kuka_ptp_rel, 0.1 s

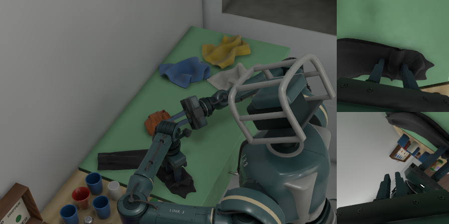R joints 54 68 -65 128 -54 2 -102, 449 -91 922, 52 85 0, -54 33 -77, 13. L joints 88 18 -86 103 89 -93 -33, 396 10 797, 0 0 -100, -89 46 0, 40. Torso joints 219. Base. Camera -222 990 2174, 39 -62 -68, -88 -46 -8

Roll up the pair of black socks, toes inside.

R: PTP_REL {A1 -0.12, A2 -0.08, A3 -0.03, A4 -0.11, A5 5.57, A6 -0.04, A7 6.13}
L: PTP_REL {A1 0.00, A2 0.14, A3 0.01, A4 0.08, A5 -0.01, A6 0.00, A7 -0.08}
L: GRIP(37.0)
